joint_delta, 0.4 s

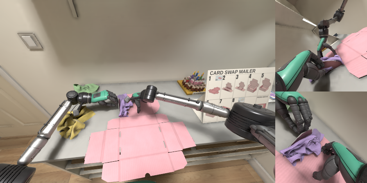R joints 70 38 -79 102 39 -60 57, 541 -43 17, -1 8 -100, 96 26 1, 74, tips 14 1 124, 21 90 125, 4 90 124, -13 91 122, -28 93 108. L joints 37 27 -22 76 105 -71 -78, 541 89 49, 10 -60 -79, -12 78 -61, 6, tips 15 -37 125, 21 -57 125, 4 -58 126, -13 -57 122, -27 -60 109. Torso joints 230. Base. Head -6 33. Camera 146 -8 490, 75 -9 -66, -10 -99 1

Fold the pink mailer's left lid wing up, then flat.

R486501492491487519504497t501502500i500499500m500500501r500500500l500500500 L520481470514463525541501t500500500i500500500m499499500r500499500l500500500 T499 E501500
